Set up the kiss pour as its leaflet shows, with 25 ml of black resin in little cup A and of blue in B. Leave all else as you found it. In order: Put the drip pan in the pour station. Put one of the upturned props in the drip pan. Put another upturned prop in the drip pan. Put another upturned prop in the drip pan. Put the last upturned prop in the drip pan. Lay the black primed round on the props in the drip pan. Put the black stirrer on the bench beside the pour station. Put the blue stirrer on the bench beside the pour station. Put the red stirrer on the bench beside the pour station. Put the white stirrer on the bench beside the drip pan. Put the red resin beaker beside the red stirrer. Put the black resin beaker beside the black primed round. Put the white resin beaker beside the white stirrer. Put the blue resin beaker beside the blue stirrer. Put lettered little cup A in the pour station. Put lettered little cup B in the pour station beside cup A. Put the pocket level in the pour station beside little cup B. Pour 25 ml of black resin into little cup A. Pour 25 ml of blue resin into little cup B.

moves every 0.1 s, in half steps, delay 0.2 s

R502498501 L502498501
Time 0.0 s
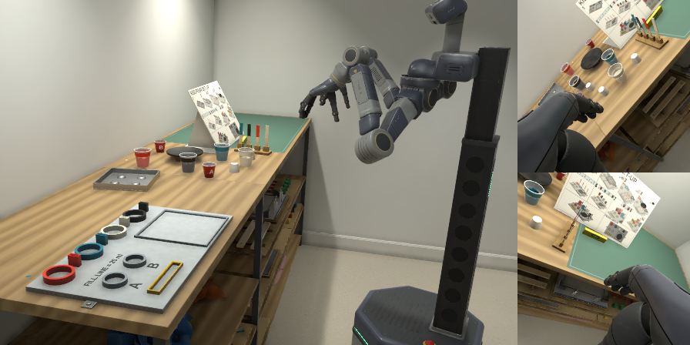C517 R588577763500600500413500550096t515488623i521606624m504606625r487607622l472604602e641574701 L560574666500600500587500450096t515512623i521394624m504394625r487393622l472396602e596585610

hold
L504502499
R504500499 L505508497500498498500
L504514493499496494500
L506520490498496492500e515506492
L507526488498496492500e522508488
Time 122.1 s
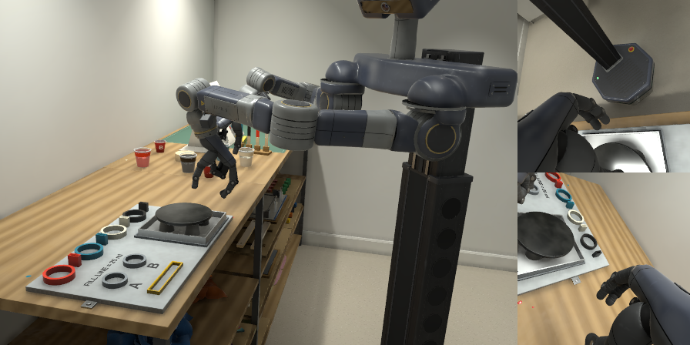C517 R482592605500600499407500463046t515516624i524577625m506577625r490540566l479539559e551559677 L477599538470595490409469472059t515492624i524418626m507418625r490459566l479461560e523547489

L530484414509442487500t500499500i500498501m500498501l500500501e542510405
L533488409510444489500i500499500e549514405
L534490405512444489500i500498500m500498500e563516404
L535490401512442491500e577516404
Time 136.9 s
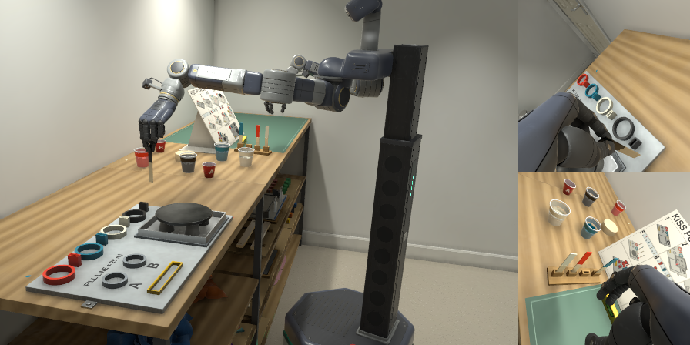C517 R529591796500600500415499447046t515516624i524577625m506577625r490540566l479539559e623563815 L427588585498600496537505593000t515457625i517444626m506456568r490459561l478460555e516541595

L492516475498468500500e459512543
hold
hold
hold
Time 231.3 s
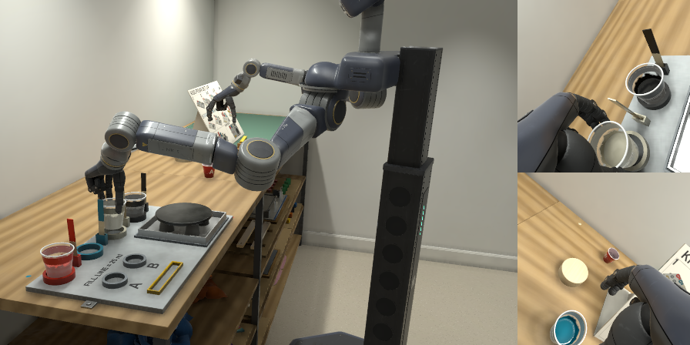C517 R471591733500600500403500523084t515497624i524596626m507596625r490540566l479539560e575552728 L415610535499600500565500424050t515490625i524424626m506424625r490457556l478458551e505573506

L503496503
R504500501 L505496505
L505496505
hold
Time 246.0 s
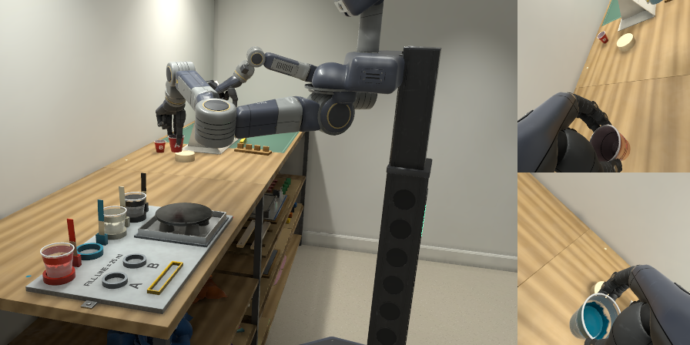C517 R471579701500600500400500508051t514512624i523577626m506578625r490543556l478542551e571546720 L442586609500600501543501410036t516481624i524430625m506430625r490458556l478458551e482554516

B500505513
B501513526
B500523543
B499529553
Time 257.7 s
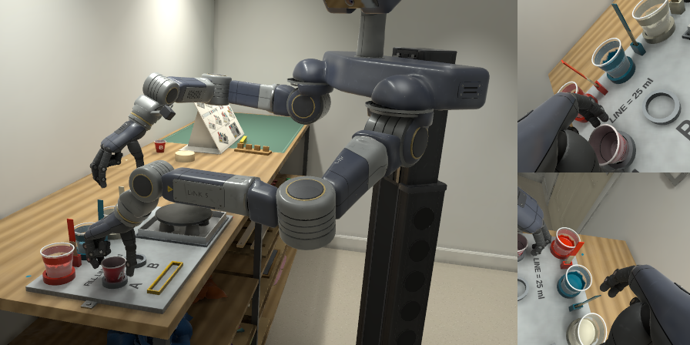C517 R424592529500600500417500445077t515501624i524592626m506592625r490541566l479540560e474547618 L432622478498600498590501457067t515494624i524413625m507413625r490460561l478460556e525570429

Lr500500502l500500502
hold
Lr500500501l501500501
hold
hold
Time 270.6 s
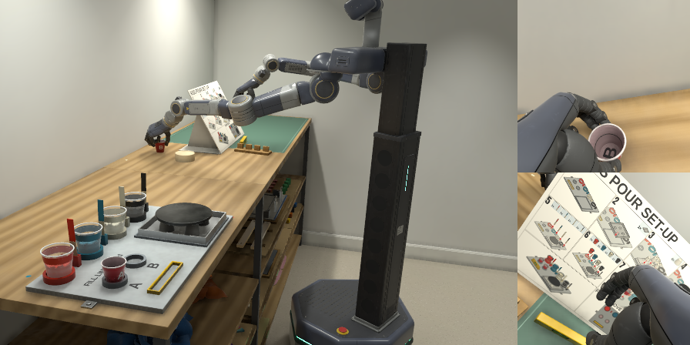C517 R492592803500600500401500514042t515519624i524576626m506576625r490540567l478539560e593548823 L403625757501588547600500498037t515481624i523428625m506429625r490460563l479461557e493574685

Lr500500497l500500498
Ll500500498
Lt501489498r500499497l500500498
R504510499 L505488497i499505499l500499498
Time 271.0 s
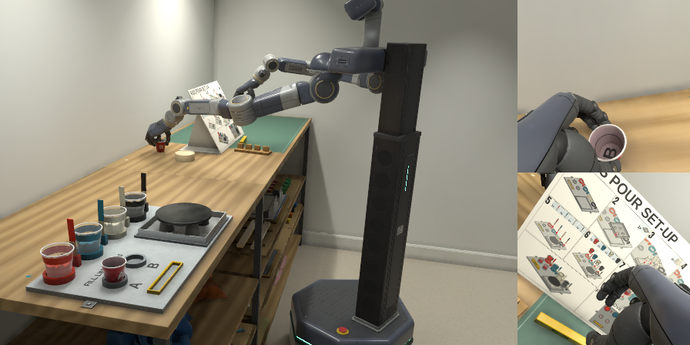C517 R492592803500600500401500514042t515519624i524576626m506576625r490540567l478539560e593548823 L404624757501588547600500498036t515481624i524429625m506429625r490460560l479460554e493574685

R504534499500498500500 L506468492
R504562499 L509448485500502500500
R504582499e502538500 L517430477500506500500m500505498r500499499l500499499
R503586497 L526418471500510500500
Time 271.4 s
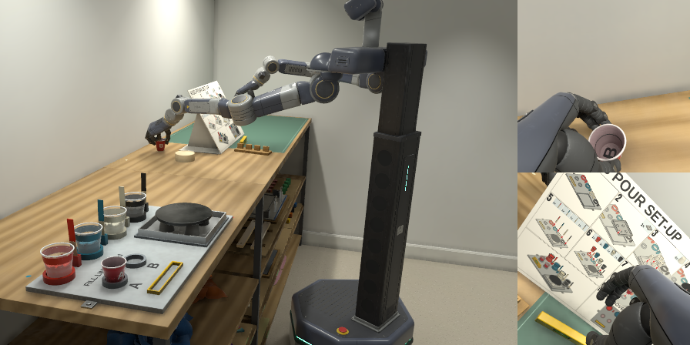C517 R492595803500600500401500513042t515519624i524576626m506576625r490540567l478539560e593550823 L404621756501588547600500498036t515480624i524429625m506429625r490460557l478459552e493573684

R504574499 L536414470500514500500e501472446
R504552499 L545416474502516500500r499498499e503470446
R504522499 L554420478502516500500
L562426485500518500500
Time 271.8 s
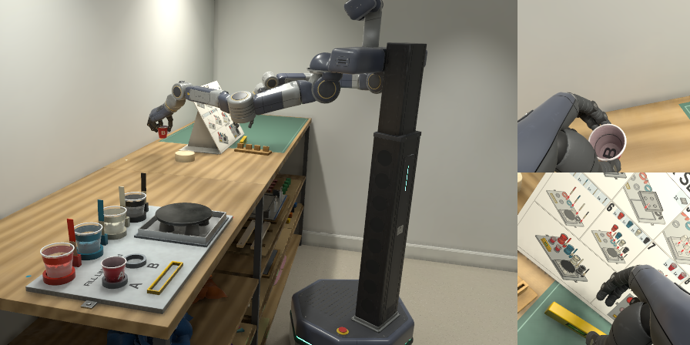C517 R492613803500600500401500513042t515518624i524576626m506576625r490540567l478539560e594559823 L408605751504588547600500492036t515480624i524429625m507429625r490459557l478458551e493568672

L568432491500520500500
L567446498500520500500
L561466503500518500500
L547484507500514500500
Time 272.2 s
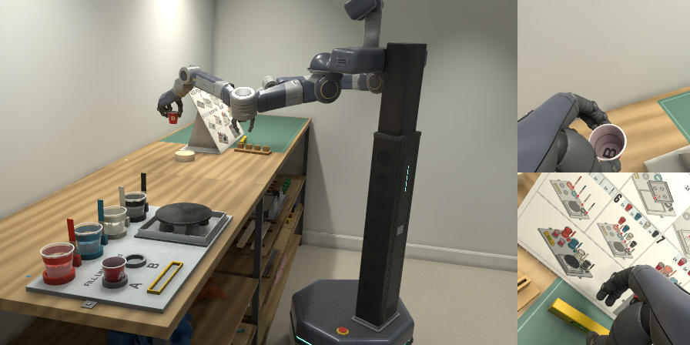C517 R492616803500600500401500513042t515518624i524576626m506576625r490540567l478539560e594560822 L423588747510588546597501477036t515480624i524429625m507429625r490457556l478458551e495564659

R502500501 L524494504500508498500
hold
hold
hold
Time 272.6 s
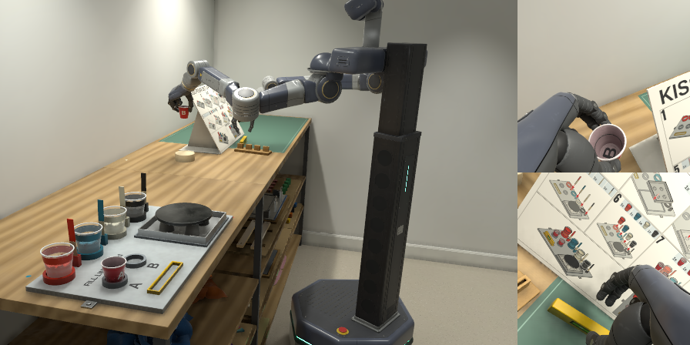C517 R492616803500600500401500513042t515518624i524576626m506576625r490540567l478539560e594560822 L431585747514588545595500469036t515480624i524429625m507429625r490457556l478458551e496564658

hold
hold
R503496497
hold
hold
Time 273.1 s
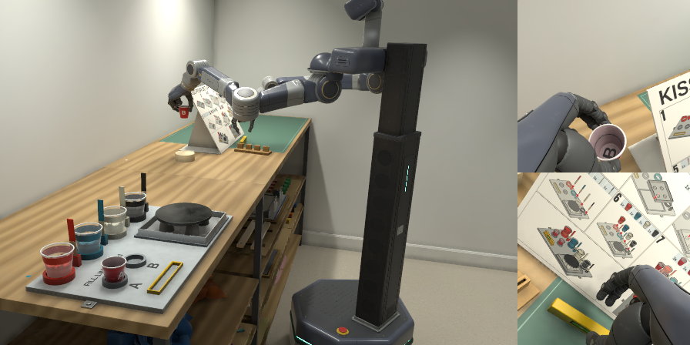C517 R492616803500600500401500513042t515518624i524576626m506576625r490540567l478539560e594560822 L430585748515588545595500469036t515480624i524429625m507429625r490457556l478458551e496564658

hold
R504516501t500504500i500494500m500495500
R504534501
R502538501498502500500t500504500i500494500
R502534501t500503500i500494499m500495500
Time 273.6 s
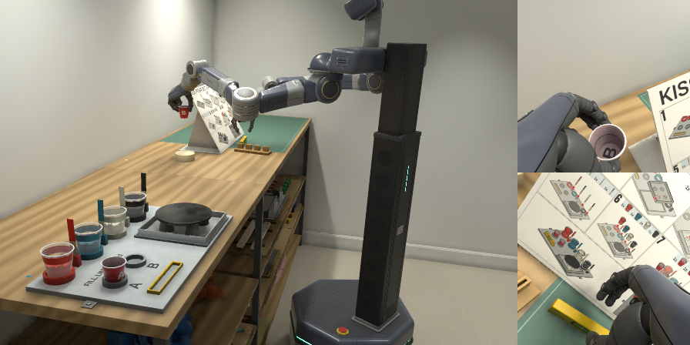C517 R492618803500600500401500513038t515520624i524573626m506573625r490540567l478539560e594562822 L430585748515588545595500469036t515480624i524429625m507429625r490457556l478458551e496564658

R504534499t500503500i500494500m500495500
R504532499t500503500i500495500e497512495 Lt502490498i499506499
R502518500t500503500i500496500m500495500
Rt500504500i500494500m500495500
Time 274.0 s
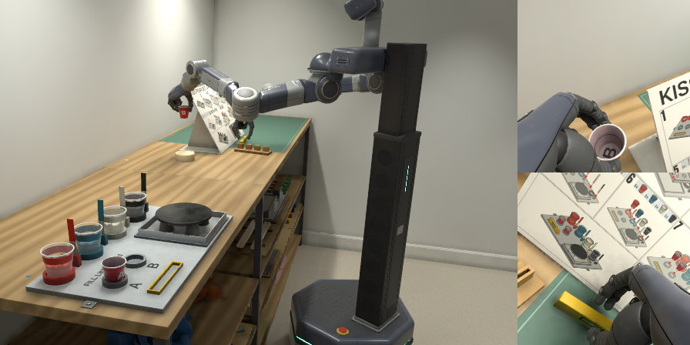C517 R492625803500600499401500514029t515523624i524566625m506568625r490540567l478539560e594566821 L430585748515588545595500469036t515480624i524429625m507429625r490457556l478458551e496564658

hold
Rt500504500i500495500m500495500
Rt500504500i500494500m500495500
Rt500504500i500494500m500495500
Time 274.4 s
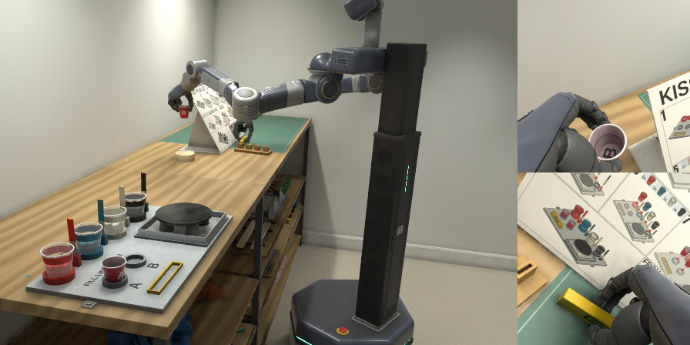C517 R492628803500600499401500514018t515528624i524560626m506562625r490540567l478539560e593566821 L430585748515588545595500469036t516480624i523429625m507430625r490457556l478458551e496564658

Rt500499500i500499500m500495500
Rm500495500
R504496501t500505499i499496499m500499499r500500499l500500499 L508498500
R504478501t501512497i499493498m500498498r500500497l501500498 L529498499500502500500e505502488
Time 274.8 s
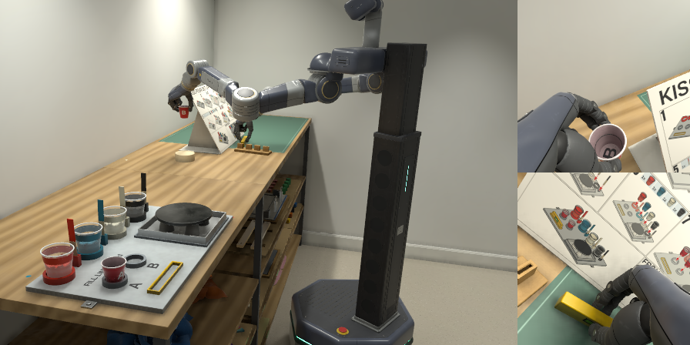C517 R492628803500600499401500514014t515528625i524557626m506557626r490540567l478539560e593566821 L430585748515588545595500469036t516480624i523429625m507430625r490457556l478458551e496564658

R509454502500502502500t501516496i499492497m500498497l501500497 L553498497500506500500e512504474
R520430507500506500500t501514497m500496498r500500497 L577498495500510502500e518508465
R535418516500510500500m499495498r500500497l501500497 L594498495500516500500t500490498m500504499e522516464
R551420524500512500500t502512497i498493498m499494498r500500497 L598498498500522500500e521520470
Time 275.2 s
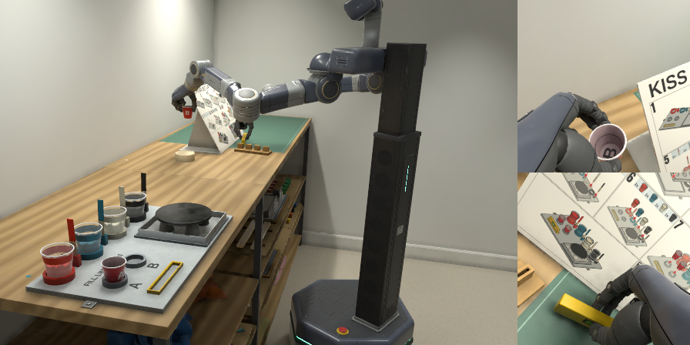C517 R493621803500600500401500515012t515530624i525555626m507558625r490540564l479539558e595562823 L438585747516588544594500466036t516480624i523429625m507430625r490457556l478458551e499565652

R561428530500514500500r500500497l501500498 L596498503500528500500e517516477
R569438536500514500500r500500497l500500498 L581498509500532500500e510512489
R574444539500512498500 L561498514500534498500
R578450540500512498500i498492497r500501497l500500498 L538498519500534498500
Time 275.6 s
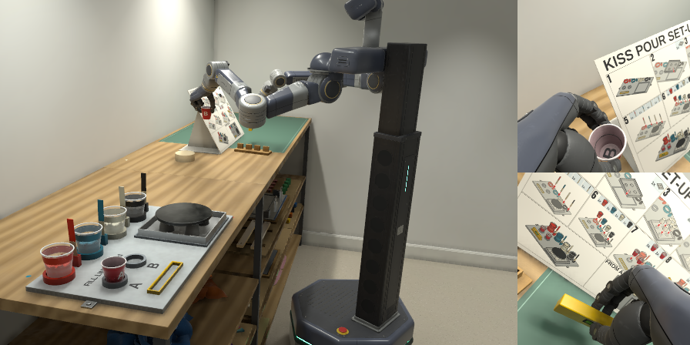C517 R504605809499600500403499525012t515530625i524556626m506557625r491540561l480539555e607553830 L459585747523588541587501450036t515480624i523429625m507429625r490457556l478458551e503568646

R580454540500512500500e571476521 L517500527500534500500
R582462541500512500500e577476518 L491498531500528500500
R583466543500512500500r499501499l500501499e580480513 L473498532500522500500
R585472545500512498500 L480498519500512500500
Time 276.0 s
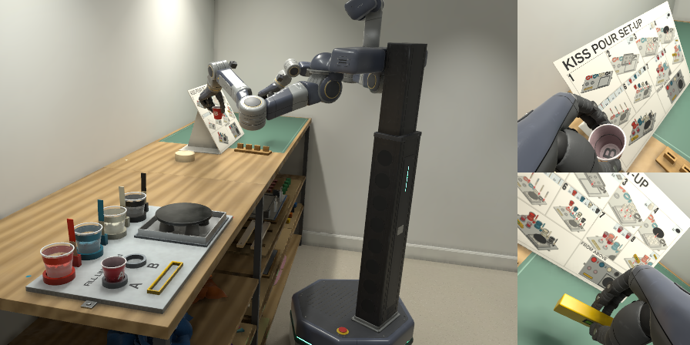C517 R521594818499600500406499533012t515530625i524555626m506557625r491540558l479539553e623548835 L465585752532588534572500430036t515480624i523429625m507429625r490457556l478458551e500569652

R583476543500510498500 L495498505
R573484535500508500500r500501499l500501499
R558490527500506500500
R532496515
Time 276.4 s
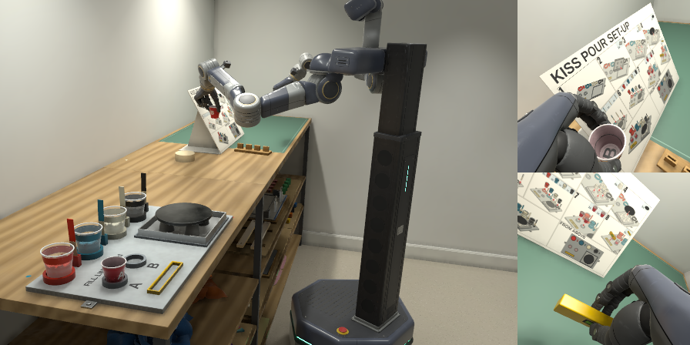C517 R536589827500600500409500541012t515530625i524555626m506557625r490541557l479540552e637546837 L461585755535588531566500425036t515480624i523429625m507429625r490457556l478458551e498569656

Rt503513496r500502499l500501499
hold
hold
hold
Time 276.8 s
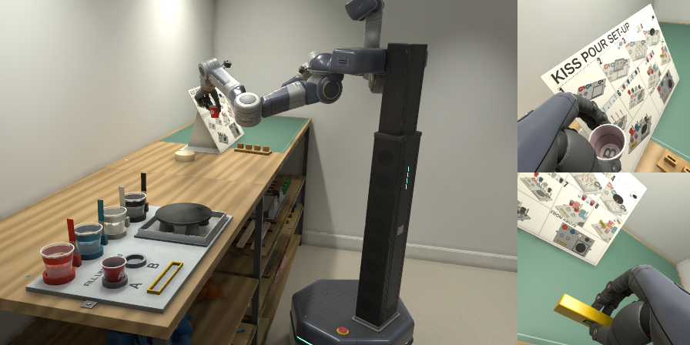C517 R544588830499600500410499543012t515530625i524555626m506557625r490542556l478541551e645547836 L461585755535588531566500425036t515480624i523429625m507429625r490457556l478458551e498569656

L504498499
hold
L502500500
hold
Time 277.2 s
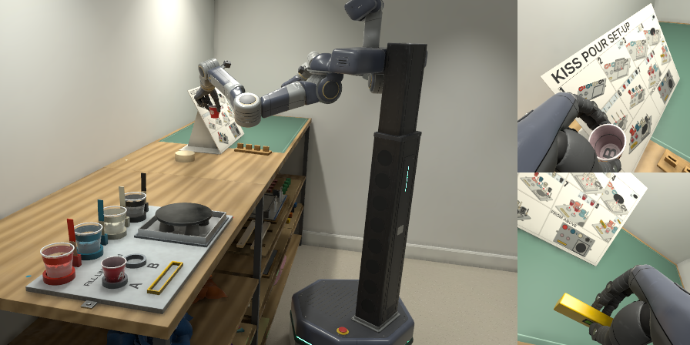C517 R544588830500600500410500543011t515530624i524555626m506557625r490543556l478542551e645547836 L461585755535588531566500425036t515480624i523429625m507429625r490457556l478458551e498569656

hold
hold
B499503501
B495510504
B490521508
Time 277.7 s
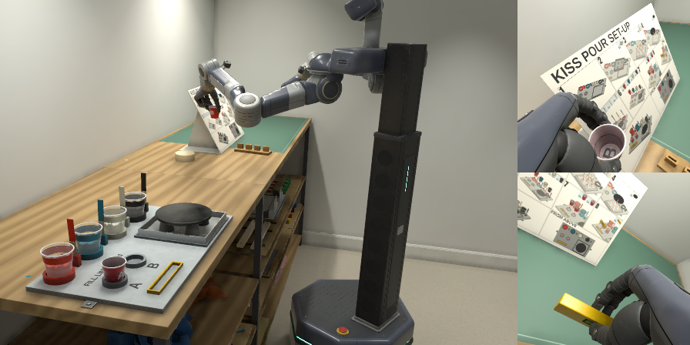C517 R544588830500600500410500543011t515530624i524555626m506557625r490543556l478542551e645547836 L461585755535588531566500425036t515480624i523429625m507429625r490457556l478458551e498569656

R500496490502500500500 B485533513
B480542517
B476549519
B474554521
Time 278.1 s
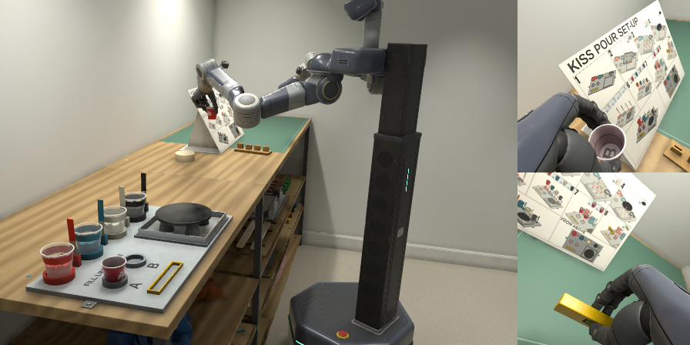C517 R537588818500600500408500540011t515530624i524555626m506557625r490543556l478542551e635547823 L457585740534589532568500427036t515480624i523429625m507429625r490457556l478458551e496569637

B473556522
Lt499490499i500506499 B472556523
B473554522
B476550520
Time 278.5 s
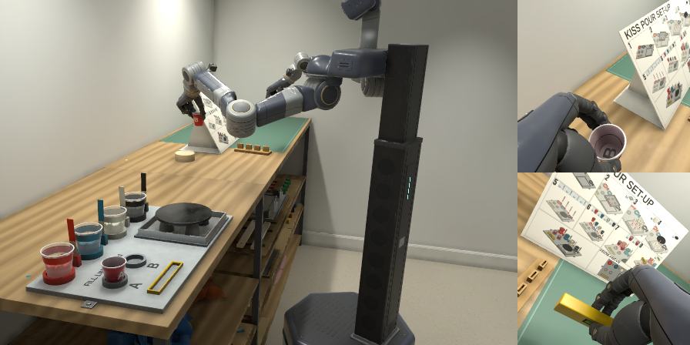C517 R522588786500600501406500534011t515530624i524555626m506557625r490543556l478542551e620547798 L447585703532588534573500432036t515480624i523429625m507429625r490457556l478458551e493569604

B479544517
Lt502490498i499505499m499504499 B483536514
B488526510
B493514506
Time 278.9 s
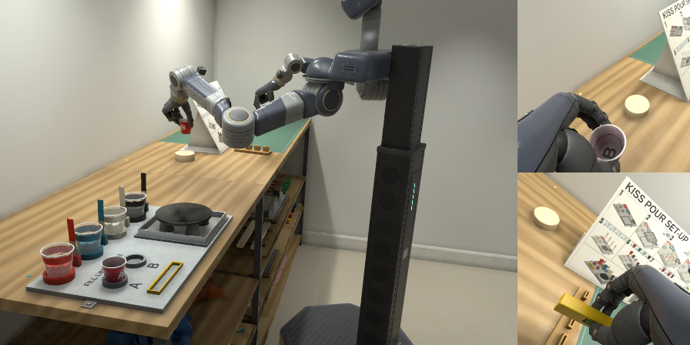C517 R512588760500600501404500529011t515530624i524555626m506557625r490543556l478542551e611547781 L441585673530588536577500436036t513480624i524429625m507429625r490457556l478458551e492569581

B497506503
B498508503
B496519507
B492531511
